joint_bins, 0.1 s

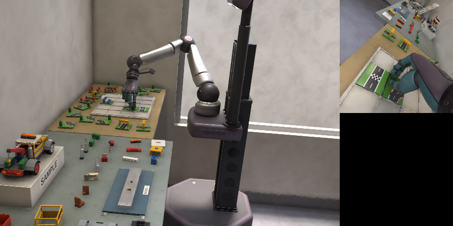R joints 62 52 84 105 -15 57 -68, 443 85 37, -4 6 -100, 1 100 6, 16, tips 16 31 124, 24 61 126, 6 62 125, -10 41 60, -21 40 55. Torso joints 493. Base. Camera 196 1762 623, 3 -94 -34, -100 -6 6

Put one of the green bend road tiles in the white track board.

128 128 128 128 128 128 128 53 128 129 128 128 127 128 128 128 128 128 127 129 128 128 128 128 128 128 128
